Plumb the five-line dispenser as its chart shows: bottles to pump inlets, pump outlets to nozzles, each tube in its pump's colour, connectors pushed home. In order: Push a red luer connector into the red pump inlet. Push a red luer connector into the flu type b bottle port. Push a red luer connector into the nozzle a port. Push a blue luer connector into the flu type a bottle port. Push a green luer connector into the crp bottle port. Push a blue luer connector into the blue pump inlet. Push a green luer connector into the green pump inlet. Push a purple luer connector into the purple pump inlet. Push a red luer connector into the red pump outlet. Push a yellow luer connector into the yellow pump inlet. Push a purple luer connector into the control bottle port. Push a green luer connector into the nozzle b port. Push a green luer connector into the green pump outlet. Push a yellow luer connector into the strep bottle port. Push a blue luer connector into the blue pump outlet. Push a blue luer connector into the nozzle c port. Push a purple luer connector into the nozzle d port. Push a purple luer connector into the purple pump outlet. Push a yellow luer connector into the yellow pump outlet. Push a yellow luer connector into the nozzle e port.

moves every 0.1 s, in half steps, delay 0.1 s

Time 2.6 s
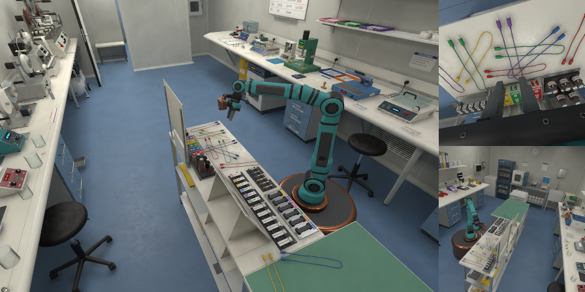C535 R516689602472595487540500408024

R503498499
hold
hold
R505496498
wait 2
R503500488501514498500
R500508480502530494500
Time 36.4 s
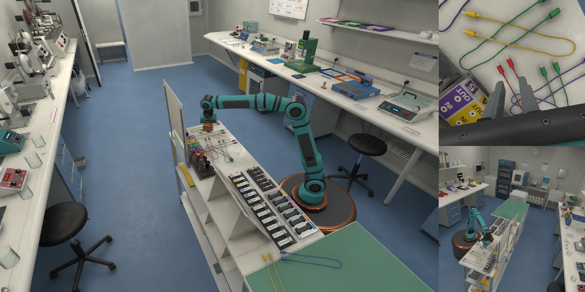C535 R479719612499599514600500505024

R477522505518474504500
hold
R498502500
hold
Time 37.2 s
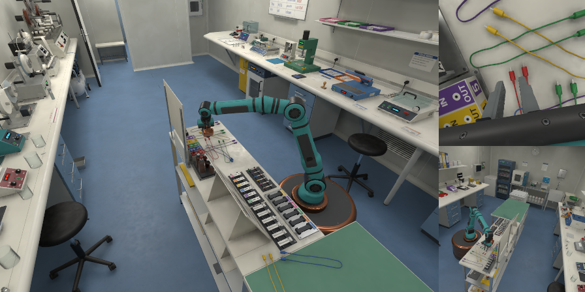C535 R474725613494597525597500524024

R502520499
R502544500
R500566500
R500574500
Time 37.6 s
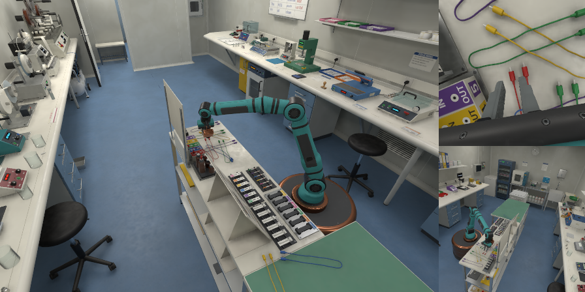C535 R474727613494597525597500524024

R500564500
R502548500
R502526499
hold
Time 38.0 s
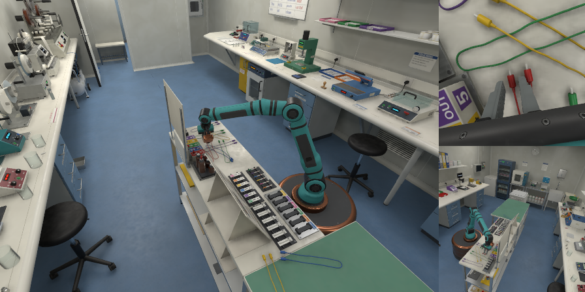C535 R473738613494597525597500524024

R502502499
hold
R502498500500500500476
hold
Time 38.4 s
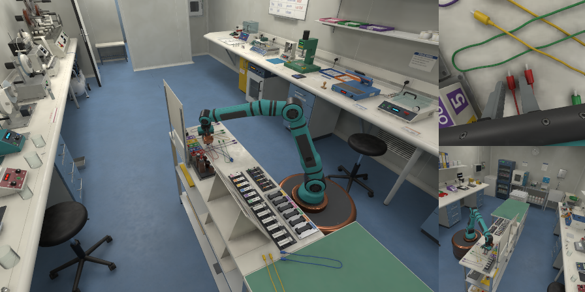C535 R473740613494597525597500524024

hold
hold
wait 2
R502476499
R502454499498502500500
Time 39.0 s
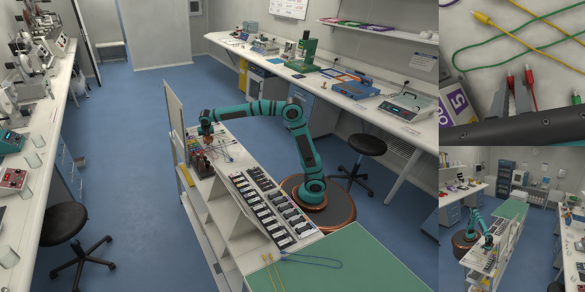C535 R473740613494597525597500524010

R498424500492512500500
R495406503482526498500
R488414507470542497500
R484432511462554497500
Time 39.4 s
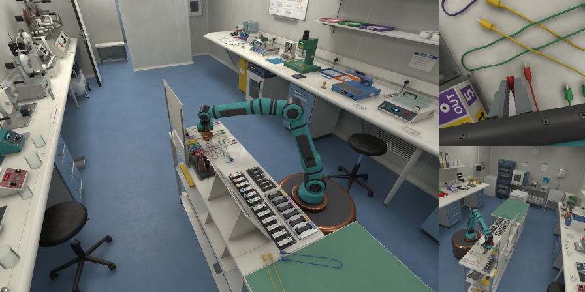C535 R473731613495597522598500519010

R480452513456562500500
R479460513452566503500
R480462512450568509500
R481462512451568512500
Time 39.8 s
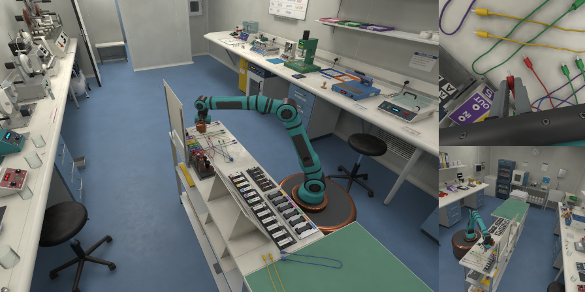C535 R470722615500600501599500489010

R480462512453568518500
R481462512456568520500
R479464513459566526500
R480462513459566530500
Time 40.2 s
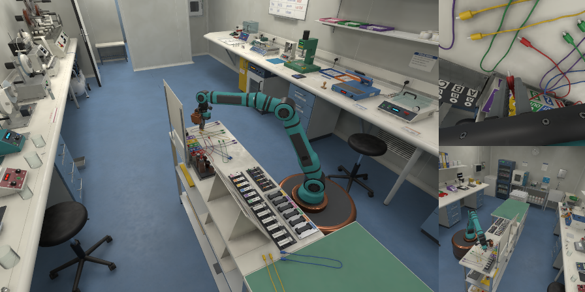C535 R466717617488597478589500454010

R474464512461566535500
R470464511462564539500
R456470505463560545500
R443476500463552553500
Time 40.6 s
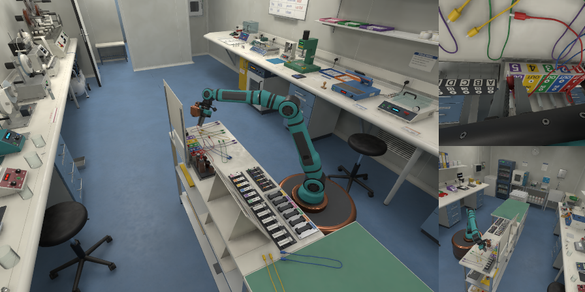C535 R462712619463587466567500426010

R423486492464544560500
R408494487463534567500
R395502482466524570500
R390508481468514569500
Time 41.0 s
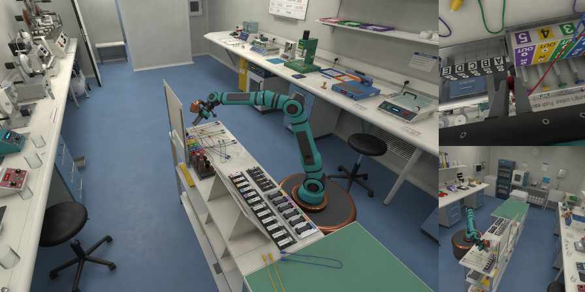C535 R452709618433564464547499412010

R402512481473508560500
R424510484480504548500
R452506489488502532500
hold
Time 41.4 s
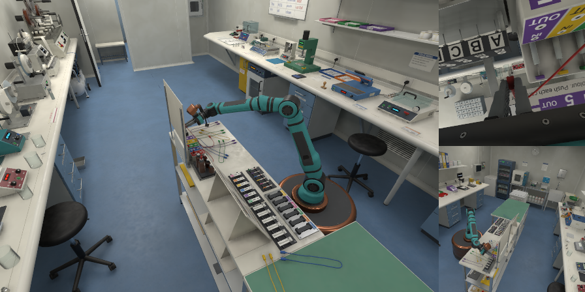C535 R436711616414533460542499409010

hold
hold
R501496498
hold
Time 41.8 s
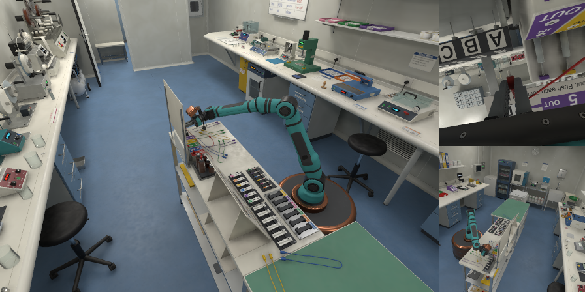C535 R433711615412525460541500409010

hold
hold
hold
hold
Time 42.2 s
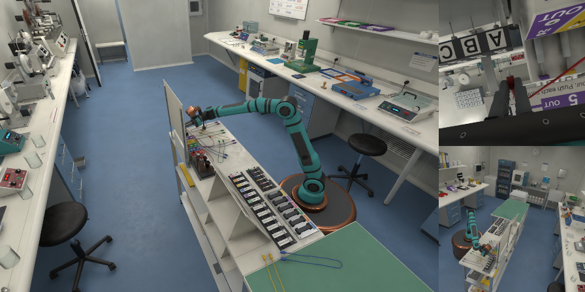C535 R432711615412525460541500409010

R505504502499500502500
R509514504
R511522505
R511526505
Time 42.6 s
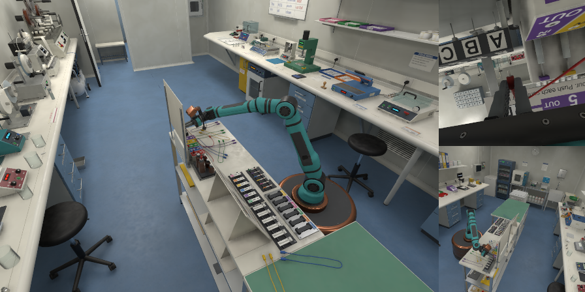C535 R433712615412525460541500409010

R507524503
R506520501
hold
R503504499
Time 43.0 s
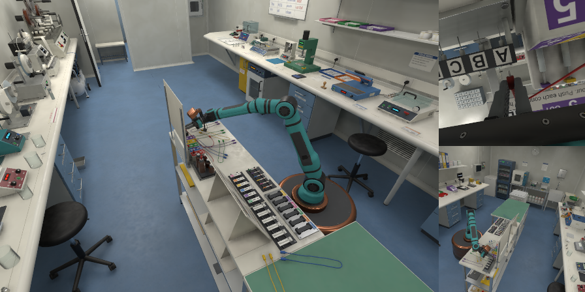C535 R434716616412525460541500409010

hold
hold
hold
hold
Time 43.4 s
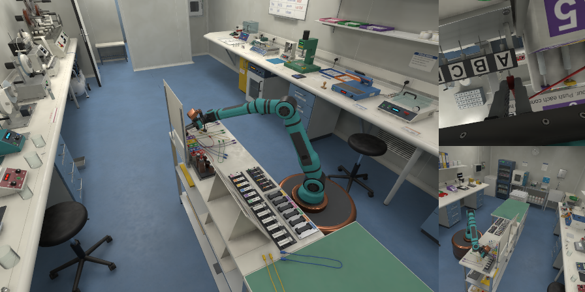C535 R434717616412525460541500409010

hold
R503500499
R503504497
R503512497
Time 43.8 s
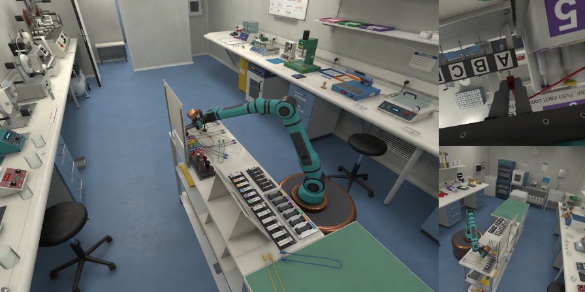C535 R434717616412525460541500409010

R503516499
R503520499
R503524499
R503522499
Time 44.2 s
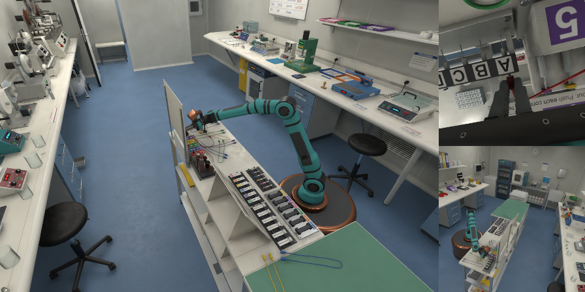C535 R434719616412524460541500409010

hold
R501508498
R503496499
R503494499
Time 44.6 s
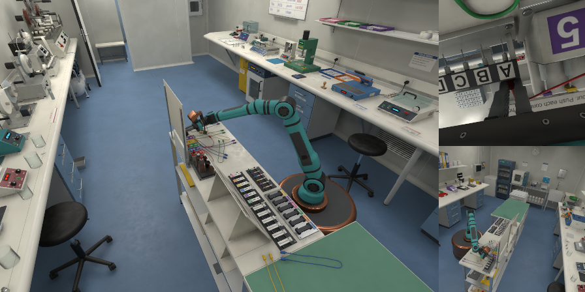C535 R434721616411523460541500409010

hold
hold
hold
hold
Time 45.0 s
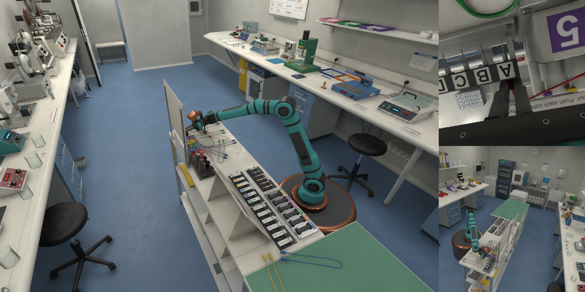C535 R434721616412525460541500409010

R503494499500500500510
hold
hold
hold
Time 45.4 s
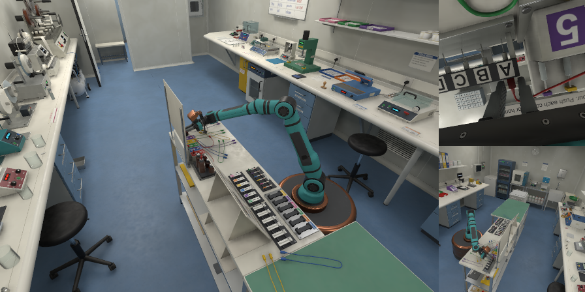C535 R434720616412525460541500409020

R510492502
R529478509
R558462517502498495500
R590448523509492484500
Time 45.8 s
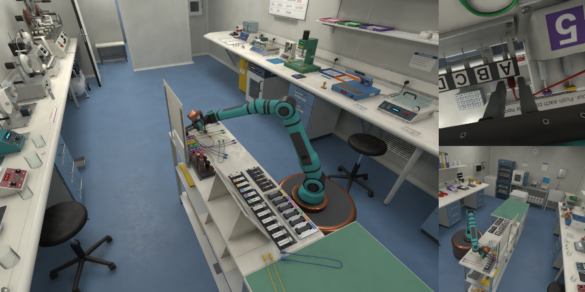C535 R435720616412525460541500409020

R614440521516482470500
R627444515526474455500
R631448506533468443500
R634454504540466438500
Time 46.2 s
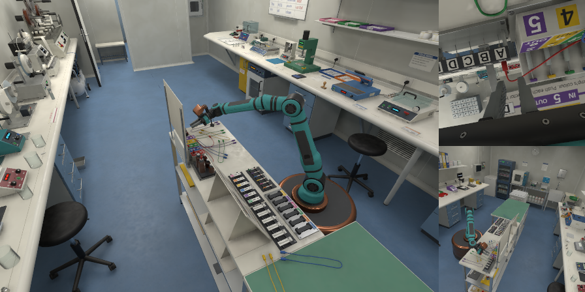C535 R450712619418537456548500412020

R635456504545466436504
R635456506548466438500
R634456504551466441500
R628456503551466443500
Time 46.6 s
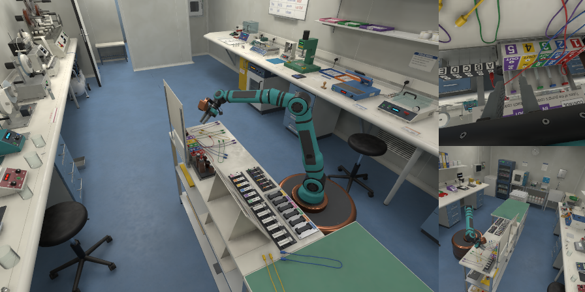C535 R470706620444570455563501422024

R619458501549468450500
R599466501542474460500
R574472502532480470500
R545482500
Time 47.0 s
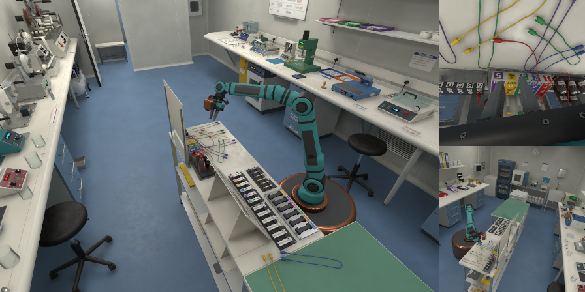C535 R488700620472591469575501434024

hold
R510496500
hold
hold
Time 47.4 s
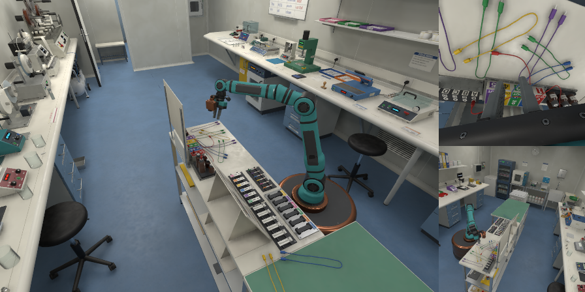C535 R493698621481595475579500438024

R507506479505512496500
R512516457508526494500
R521528427513546487500
R525534407515560484500
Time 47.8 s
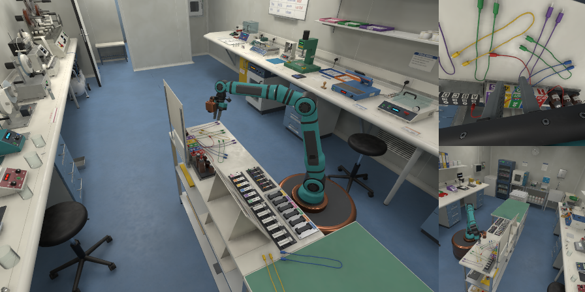C535 R494700618481596479574500433024

R528542394516570479500
R530544389515574476500
R531546387513576475500
R532546387511576472500
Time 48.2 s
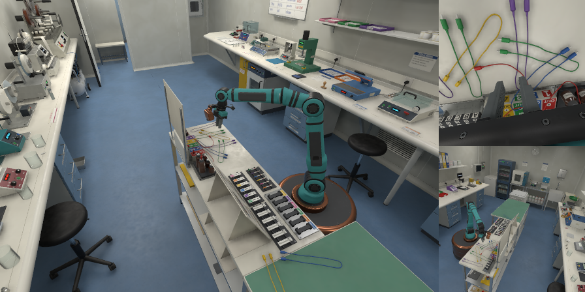C535 R498707602488599493545499411024

R531546385508576473500
R531548384505576470500
R533548384502578472500
R532546385499578472500
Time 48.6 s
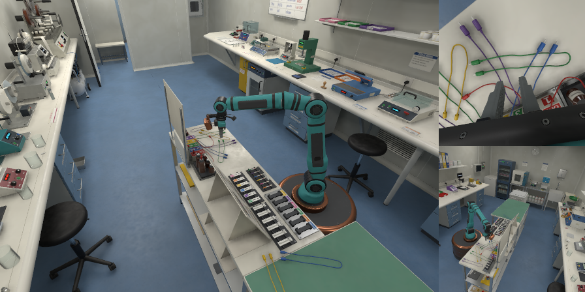C535 R502714584501600500506500400024

R530544388496576472500
R529542392493570473500
R524536409493560477500
R520526431493546483500
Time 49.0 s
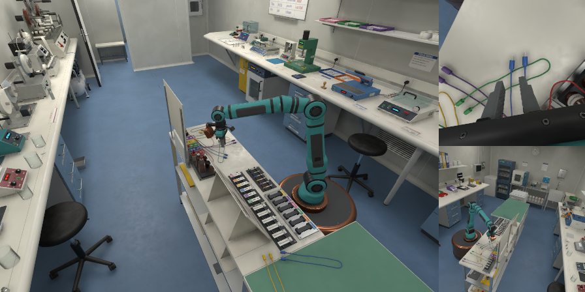C535 R507722567515599495466500406024

R514516455494530490500
hold
hold
hold
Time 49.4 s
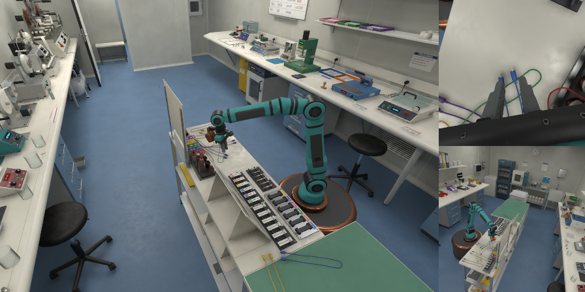C535 R509725560520597489451500413024

R502496499500500500500
hold
R502500499500500500491
R502520499501498502500
R502542499502498503500
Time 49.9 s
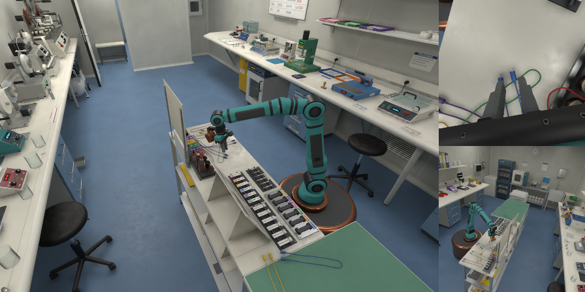C535 R508725560520597489451500413015

R500562500503498505500
R500570500
R500562500502498503500
R500546500502498503500
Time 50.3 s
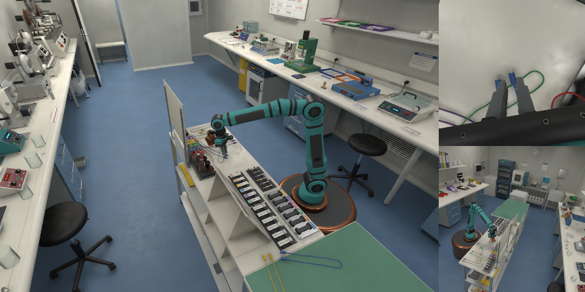C535 R508733560518598490452500413015

R502526499
hold
hold
hold
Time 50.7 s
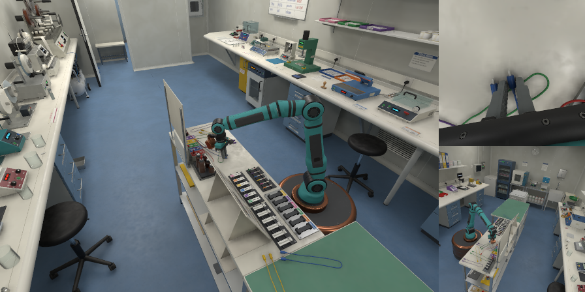C535 R508739560517598491452500412015

R502498499500500500485
hold
hold
hold
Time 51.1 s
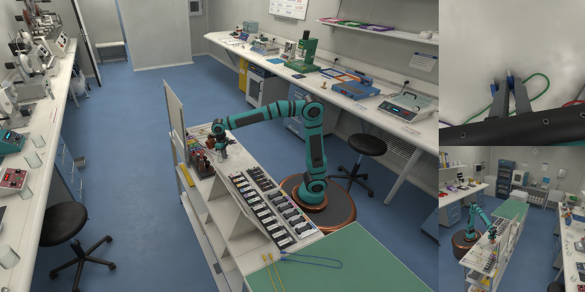C535 R508739560517598491452500412010

hold
hold
R503478501
R503458501
R503440501
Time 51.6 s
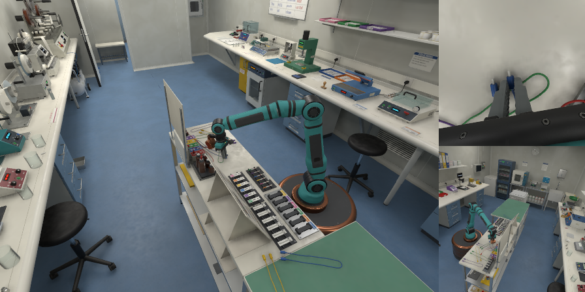C535 R508738560517598491452500412010

R502438499
R502452499
hold
hold
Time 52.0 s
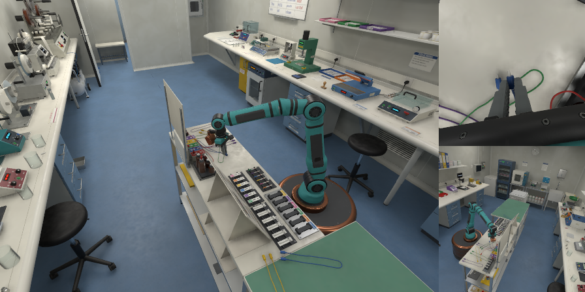C535 R508730560517598491452500412010

hold
hold
R500488491505492509500
R497478481509480520500
R495464469514466534500
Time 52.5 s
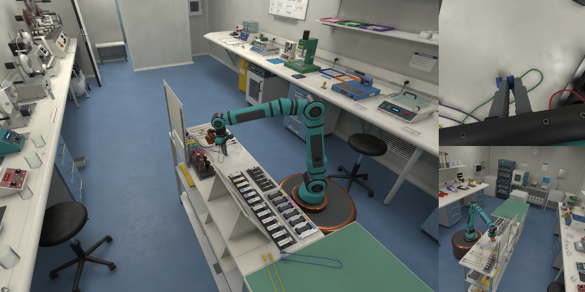C535 R508729560517598491453500412010

R493454459515456544500
R491450456516450550500
R491446452513446553500
R490444451510446555500
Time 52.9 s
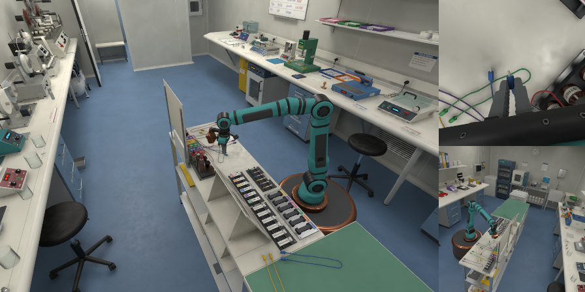C535 R507724555498600500472500404010

R489444451505444558500
R489444451500444559500
R488446449496444560500
R484450448491448562500
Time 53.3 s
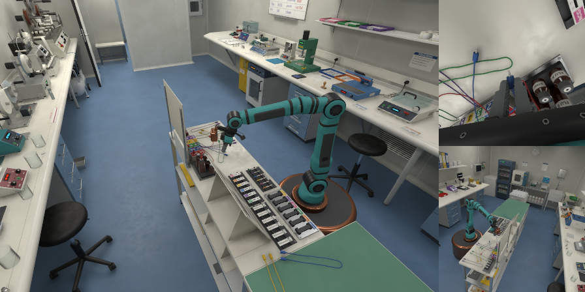C535 R505715548469595499501500400010

R479454446489452563500
R471464443484458564500
R464472443479466565500
R463482448479476558500
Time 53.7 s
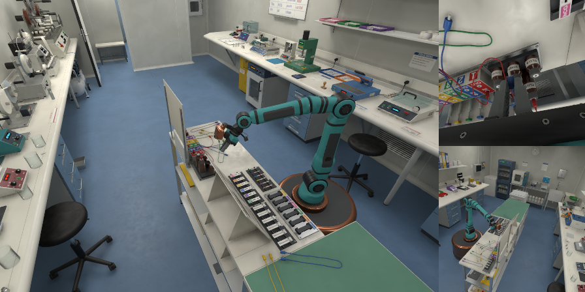C535 R501709539443580483528500404010

R464488458480486550500
R466494465483492543500
R468498467484494539500
R472502469485494535500
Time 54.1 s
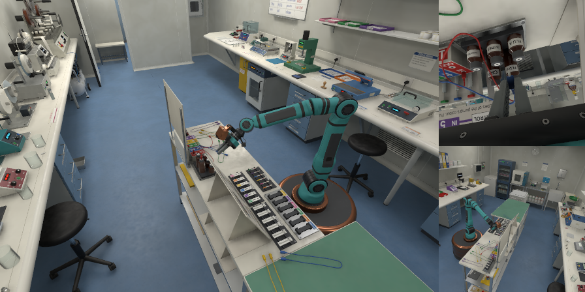C535 R496706531426559468539500408010

R471502470486498533500
R473504473486498531500
R473504472487500529500
R472506474487500529500
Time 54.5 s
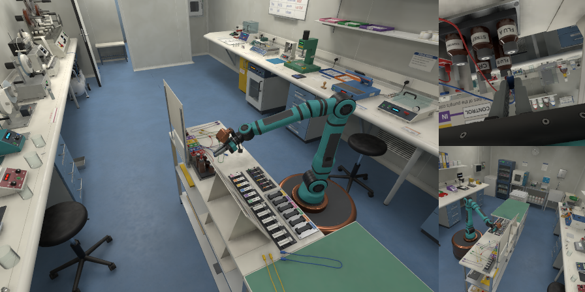C535 R491707526417542462541500409010

R472504474487500529500
R472504474487502529500
R480500482
R489498491496502514500
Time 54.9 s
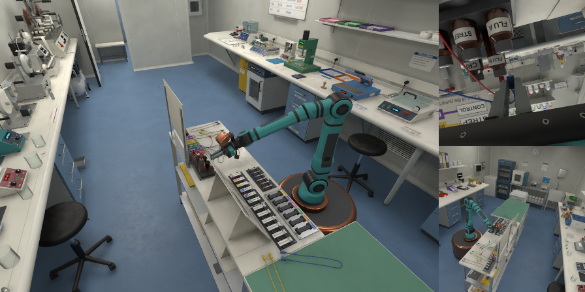C535 R486708522412527460542500409010

hold
hold
R503498499499500502500
hold
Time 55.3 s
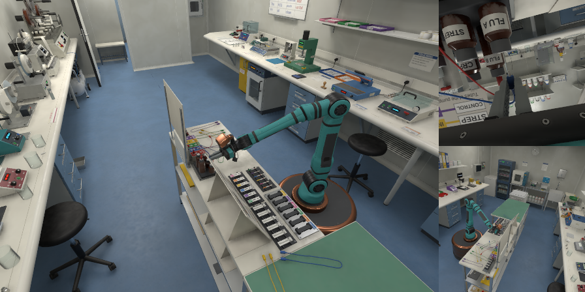C535 R485709521411521460541500409010

hold
hold
R505504502
R510512507499500502500
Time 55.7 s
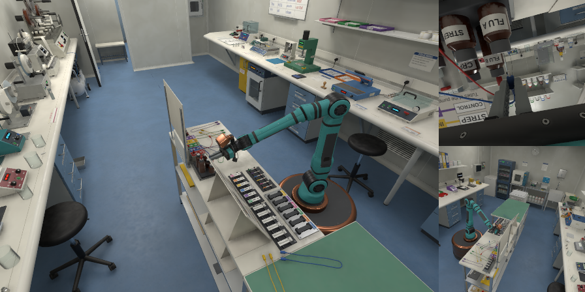C535 R485709521411520460541500409010

R513522510
R513526510498500504500
R508526506
R505520502
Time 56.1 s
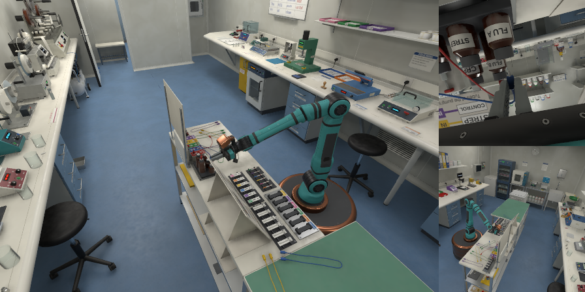C535 R486711522410519460541500409010

R504512500
hold
hold
hold
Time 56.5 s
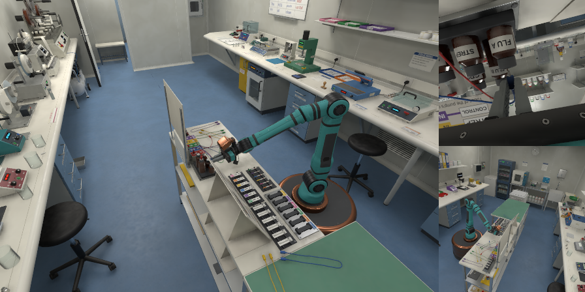C535 R486714522410518460541500409010

R503504499
R503510499
R503516499
R501518498
R503522499
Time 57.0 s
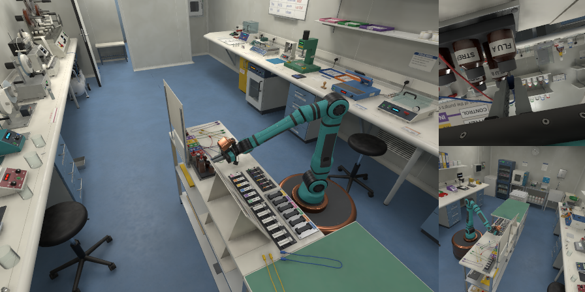C535 R487716522410518460541500409010

R503526499
hold
hold
R503504499
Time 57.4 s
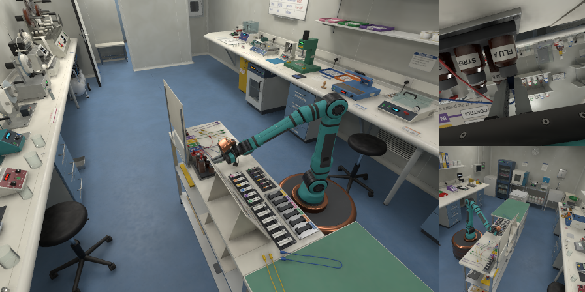C535 R487718522410517460541500409010

R503498499
R503496499
hold
hold
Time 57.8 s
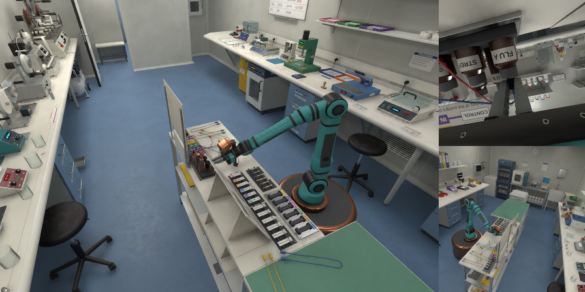C535 R487718522410518460541500409010

hold
R503496499500500500510
hold
hold
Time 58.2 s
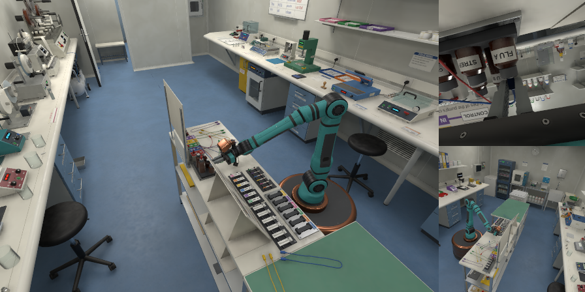C535 R487718522410519460541500409020

hold
R511492505
R529480513
R547466532502498496500
R559454555505494489500
